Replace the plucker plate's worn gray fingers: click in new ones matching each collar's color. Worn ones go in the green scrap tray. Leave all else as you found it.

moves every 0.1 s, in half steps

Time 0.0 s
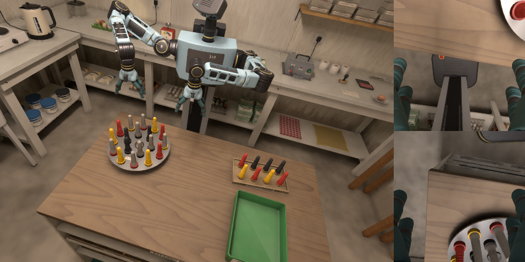C544 R435670480500600500600500492112t519434631i519566631m481566631r481434631e411600551 L513664448500600500400500508111t519566631i519434631m481434631r481566631e588620460

R503498503 L503498503
R503494503 L503494503
R501482501e499486499 L503484503e499484499
R501466501e499468499 L501466501e499468499
R501448501e499452499 L501448501e497452500
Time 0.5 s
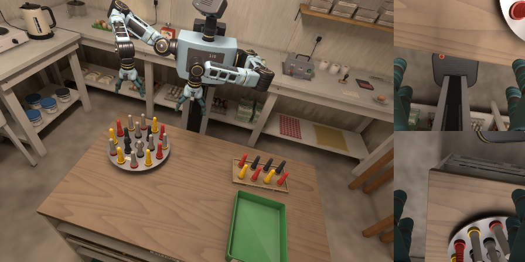C544 R435668480500600500600500492112t519434631i519566631m481566631r481434631e411598552 L513662448500600500400500508111t519566631i519434631m481434631r481566631e588618460

R503434503e500446500 L503434503e497442500
R503436503e500446500 L503436503e499442501
R503440503e500448500 L503442503e499444501
R501446501e499450499 L501448501e497450500
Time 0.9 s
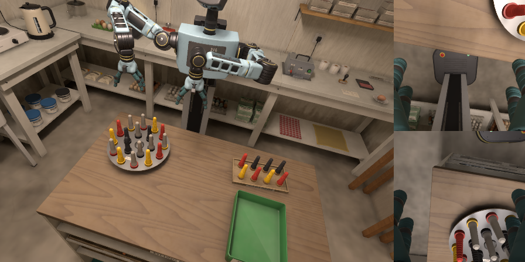C544 R435658480500600500600500492112t519434631i519566631m481566631r481434631e412589552 L513651448500600500400500508111t519566631i519434631m481434631r481566631e588609460

R501448501e499450499 L501450501e499450499
R501448501e497448497 L501448501e499450499
R503446503e499446499 L503446503e500446500
R503444503e499446499 L503444503e500446500
